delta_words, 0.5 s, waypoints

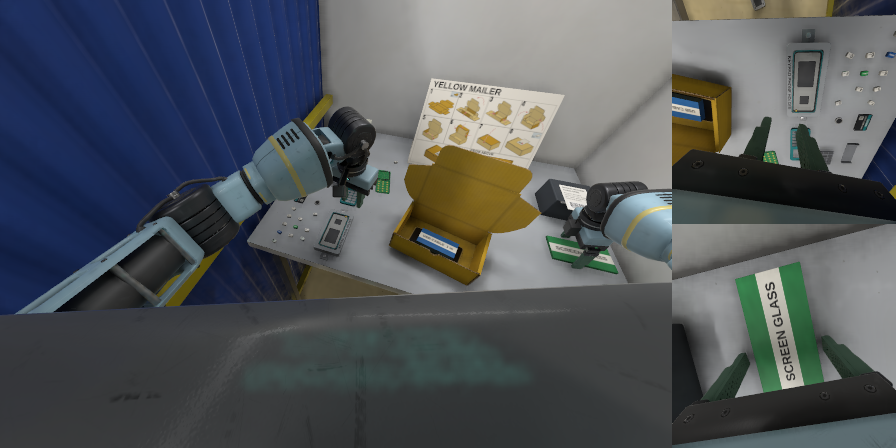R 698 571 345, 27 96 -9, -31 0 -95, 101. L 44 436 418, 7 99 12, -84 -1 54, 35. Base. Camera 1436, 0 79 61, 100 0 0

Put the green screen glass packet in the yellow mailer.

R near 1 close 6 L right 0 B500500500
